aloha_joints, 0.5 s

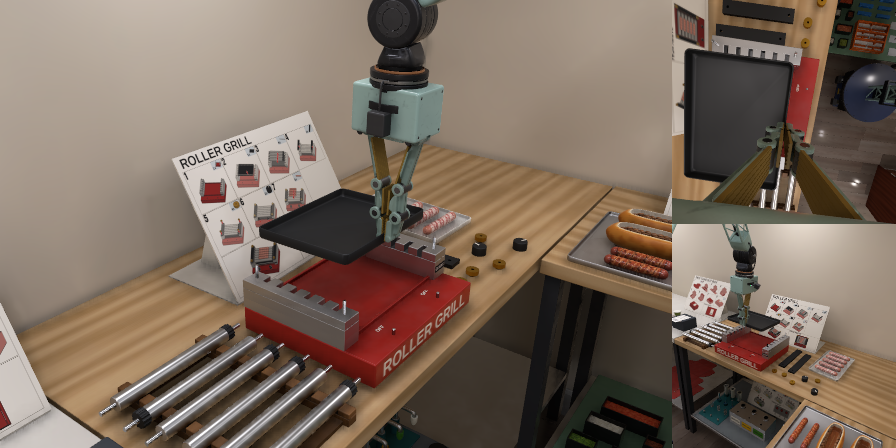R joints -13 34 110 2 36 101, 728 167 211, 0 2 -100, -100 0 0, 2. Torso joints 178. Base. Camera 195 1043 688, 54 -73 -42, -80 -60 1
[-0.226, 0.592, 1.913, 0.035, 0.629, 1.765, 0.01, 0.178, 0.000, 0.000, 0.000]

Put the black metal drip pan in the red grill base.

[-0.211, 0.651, 1.946, 0.005, 0.542, 1.774, 0.00, 0.178, 0.000, 0.000, 0.000]
